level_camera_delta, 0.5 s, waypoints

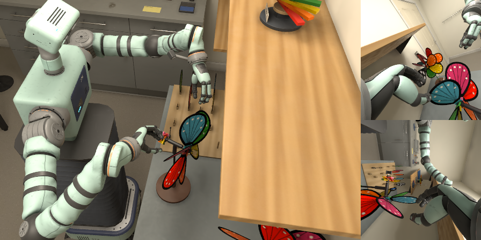R -39 713 527, 71 67 19, -4 -23 97, 26, tips 13 20 104, 20 59 106, 5 58 105. L 86 693 703, -7 94 -32, -52 24 82, 26, tips 13 -20 104, 20 -58 105, 5 -59 105. Base. Camera 1994, 3 75 66, 100 -3 0

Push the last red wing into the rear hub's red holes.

R500500501500500500501t500500500i500500500m500500500 L486480681518450504500t500500500i500499500m500500501 B500501500
